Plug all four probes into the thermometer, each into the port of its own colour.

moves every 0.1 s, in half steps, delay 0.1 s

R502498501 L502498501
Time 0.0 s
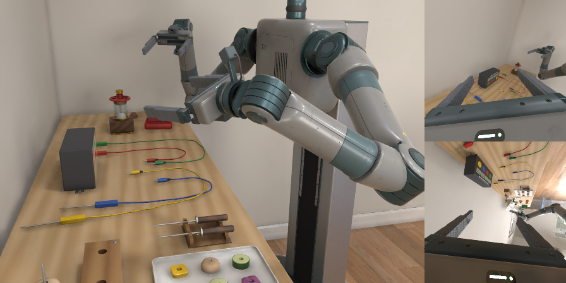C519 R450541629477528407597501477128e482604709 L472549474432513572565467568128e591582441

B498502500
B492509500
R504498501 B483518500
B474528500
B466536500
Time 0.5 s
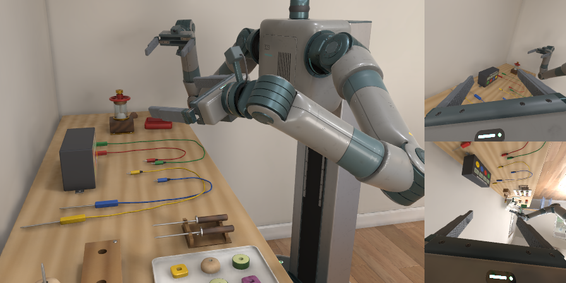C519 R457542627478528407597501477128e490604706 L479549471432513572565467568128e599582438

B460543500
B456547500
B454549500
B453550499
B454549499
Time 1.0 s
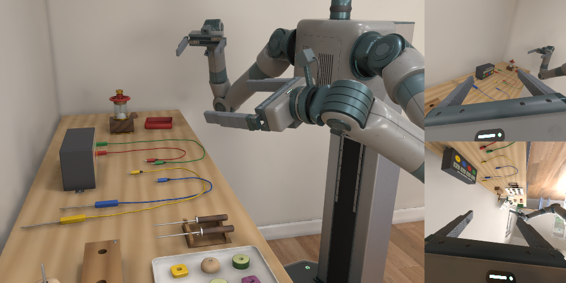C519 R486541616477528407597501477128e513604697 L507549460432513572565467568128e623582429

B457546500
B461541500
B467535500
B475527500
B483518500
